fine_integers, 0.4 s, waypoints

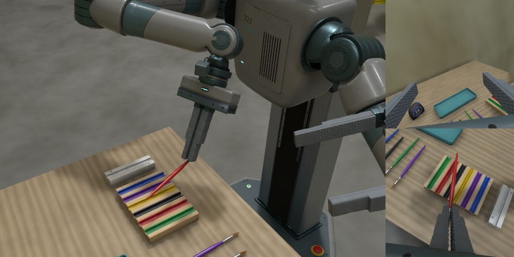R 448 152 945, 47 19 -86, 37 -93 -1, 5. L 455 487 1165, 87 -44 -21, -46 -89 -4, 128. Camera 818 734 1536, -44 -67 -60, -84 54 0
44832,15182,94500,-28821,-5441,-7829,467,45521,48721,116518,21870,-5641,17733,12800

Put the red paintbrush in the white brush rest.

46244,7099,92773,-30180,-682,-8196,0,45520,48750,116518,21875,-5652,17744,12800
